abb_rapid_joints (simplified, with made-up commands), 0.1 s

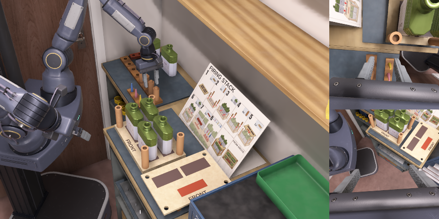R joints -9 -3 -33 81 13 100 -102, 349 -340 440, 10 54 -84, 98 -18 0, 110. L joints 7 22 -1 105 -16 46 -49, 459 263 178, 10 -12 -99, -78 -63 0, 43. Torso joints 567. Base. Camera 789 -1114 1300, -14 73 -67, 98 20 1
T_ROB_R: MoveAbsJ [-9.2,-2.5,-33.3,81.1,12.7,100.3,-102.4], v10, fine, tool0;
T_ROB_R: g_MoveTo 110.0;
T_ROB_L: MoveAbsJ [6.8,22.3,-0.8,104.8,-16.1,46.3,-49.4], v10, fine, tool0;
T_ROB_L: g_MoveTo 42.9;
Set_torso [567.4];
Set_base [0.0,0.0,0.0];

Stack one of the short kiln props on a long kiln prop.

T_ROB_L: MoveAbsJ [14.8,24.9,-0.6,102.6,-13.3,43.0,-58.7], v400, fine, tool0;
